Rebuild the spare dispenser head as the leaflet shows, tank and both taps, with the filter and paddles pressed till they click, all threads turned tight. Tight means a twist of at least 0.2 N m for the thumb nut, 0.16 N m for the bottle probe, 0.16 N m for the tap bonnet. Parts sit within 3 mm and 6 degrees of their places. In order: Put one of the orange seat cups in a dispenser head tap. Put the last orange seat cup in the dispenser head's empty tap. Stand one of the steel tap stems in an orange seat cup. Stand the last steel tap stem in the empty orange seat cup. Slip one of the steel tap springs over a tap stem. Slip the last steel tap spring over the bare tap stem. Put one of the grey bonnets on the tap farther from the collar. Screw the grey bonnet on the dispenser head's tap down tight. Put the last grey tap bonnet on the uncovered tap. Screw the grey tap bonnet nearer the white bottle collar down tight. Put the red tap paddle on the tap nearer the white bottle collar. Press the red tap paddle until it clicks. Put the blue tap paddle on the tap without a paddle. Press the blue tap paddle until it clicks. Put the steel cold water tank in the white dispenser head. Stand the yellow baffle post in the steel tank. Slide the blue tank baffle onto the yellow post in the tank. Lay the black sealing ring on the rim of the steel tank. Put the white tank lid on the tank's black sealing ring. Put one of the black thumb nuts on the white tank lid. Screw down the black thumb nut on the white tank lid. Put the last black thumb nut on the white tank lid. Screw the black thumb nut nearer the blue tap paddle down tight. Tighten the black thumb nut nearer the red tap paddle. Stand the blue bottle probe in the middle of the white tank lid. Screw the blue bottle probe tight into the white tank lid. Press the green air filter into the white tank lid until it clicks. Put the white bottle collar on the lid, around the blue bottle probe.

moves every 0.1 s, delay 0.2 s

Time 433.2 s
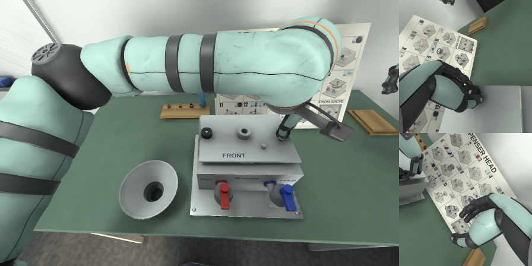C549 R588540306500600500472500596031t513517604i520561605m506561605e627526225 L543562307500600500426500433022t521479604i519443606m504446605e451522300

Lt494502500i501498499
Lt496500500i501499500
hold
Lt498500500
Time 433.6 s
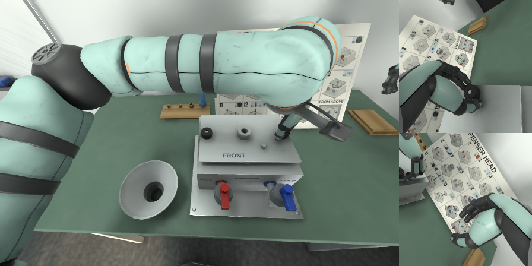C549 R588540306500600500472500596031t513517604i520561605m506561605e627526225 L543562307500600500425500433032t514483604i520438605m505439605e451522300

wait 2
Lt500497500i500503500m501502500
Lt500495500i500504500m501504500
L500498498i500504500
Lt500496500i500504500m500504500
Lt500501500i500504500m500504500
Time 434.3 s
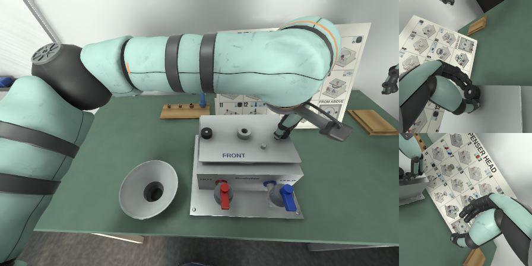C549 R588540306500600500472500596031t513517604i520561605m506561605e627526225 L543562306500600500425500433025t513480604i520442605m506442605e451522300

Li500504500m500504501
Li500504500m500504501
Li500499500m500505500
Lt501492499i499503499m499503499
Lt502481495i499508497m499507496
Lt503473491i498513496m499511494
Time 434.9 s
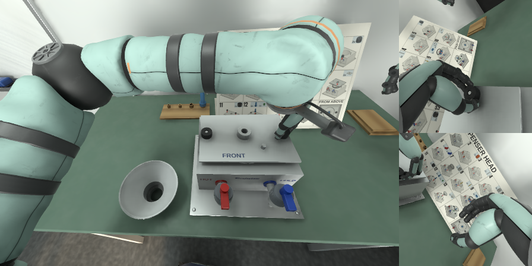C549 R588540306500600500472500596031t513517604i520561605m506561605e627526224 L543561306500600500425500433021t512479604i520445605m505447606e451522300

Lt502480493i499510497m500509495
Lt502480494i498511497m500510496
hold
L499498499500502500500
L499499499500507500500
L499499499500511500500
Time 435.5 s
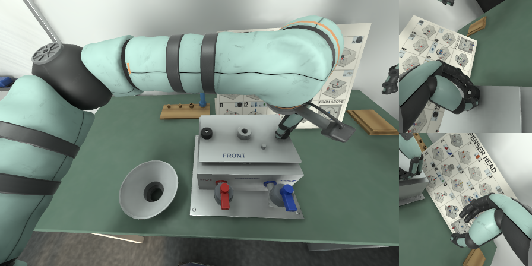C549 R588540306500600501472500596031t513517604i520561605m506561605e627526224 L543562306500600500425500434018t512478604i520446605m506447605e451522300

L499498499499514499500
L500498499500516500500t501478492i499512496
L500499498500516500500t501475490i498514495m499511495
L500499498500516500500t500472489i498515495m499511495
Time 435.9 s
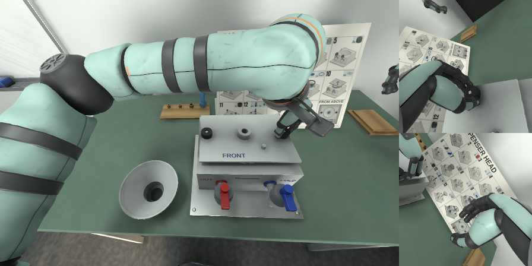C549 R588540306500600500472500596031t513517604i520561605m506561605e627526224 L543561306500600500413500451018t515478604i520446605m506448605e449527302

L500499498500516500500t499471488i498516494m499512494
L500499498500516500500
L500498498500516500500t496471488
L500498498500516500500
